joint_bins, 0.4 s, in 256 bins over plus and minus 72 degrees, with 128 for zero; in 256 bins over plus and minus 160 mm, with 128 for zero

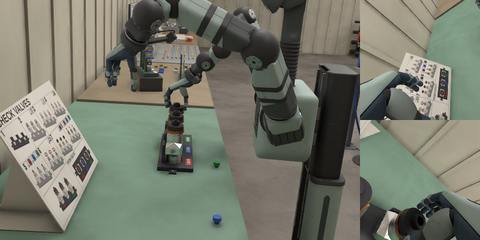R joints 158 21 57 132 65 -12 27, 414 -128 142, 1 0 -100, 96 -29 1, 57, tips 13 5 104, 17 74 105, 3 74 105, -11 74 102. L joints 162 36 29 65 60 -61 -90, 503 348 315, -1 0 -100, -82 57 1, 66, tips 13 0 105, 20 -79 106, 5 -78 106, -8 -34 55. Torso joints 622. Base. Camera 258 1372 547, 9 -95 -29, -99 -11 5

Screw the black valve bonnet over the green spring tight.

121 169 124 129 100 129 31 179 128 128 128 128 128 128 128 128 128 128 128 128 128 128 128 128 128 128 128 209 128 128 128 128 128 128 128 128 128 128 128 128 129 128 128 128
